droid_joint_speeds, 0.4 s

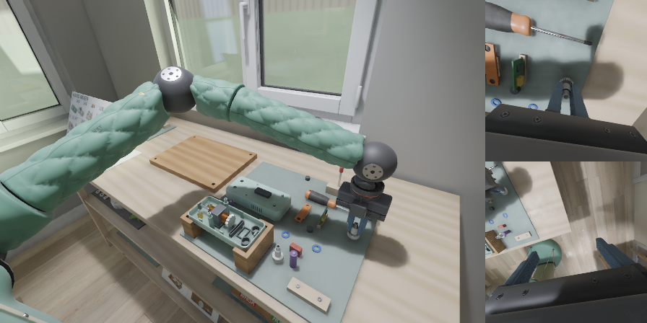R joints -3 118 22 115 -57 93 -148, 564 -478 317, 0 0 -100, 0 -100 0, 110. L joints 110 1 -111 82 113 -73 79, 758 -242 48, 0 0 -100, 9 -100 0, 15. Torso joints 451. Base. Camera 263 -335 553, 60 59 -54, 67 -74 -7

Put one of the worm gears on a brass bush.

[0.00, 0.00, 0.00, 0.00, 0.00, 0.00, 0.00, 0.00, 0.15, 0.18, 0.06, 0.22, 0.07, -0.05, 0.01, 1.00, -0.003, 0.000, 0.000, 0.000]
